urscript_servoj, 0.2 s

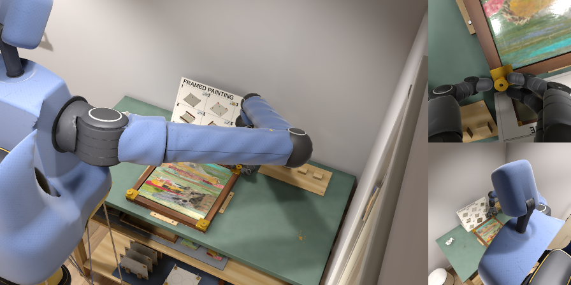R joints 70 55 -95 94 -69 -13 61, 705 -423 43, -1 0 -100, 39 92 0, 25, tips 0 -24 158, 15 23 160, -15 23 160. Torso joints 929. Base. Camera -650 -860 1571, 66 27 -70, 43 -90 5
servoj([1.2205, 0.9611, -1.6609, 1.6492, -1.2117, -0.2305, 1.0607])
rq_move(214)
set_thumb([0.000, -0.024, 0.158])
set_index([0.015, 0.023, 0.160])
set_middle([-0.015, 0.023, 0.160])
set_torso([0.929])
set_base([0.000, 0.000, 0.0000])

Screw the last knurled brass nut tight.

servoj([1.2684, 0.9573, -1.7261, 1.6532, -1.1872, -0.2099, 0.6297])
set_torso([0.927])
set_base([0.000, 0.000, 0.0004])
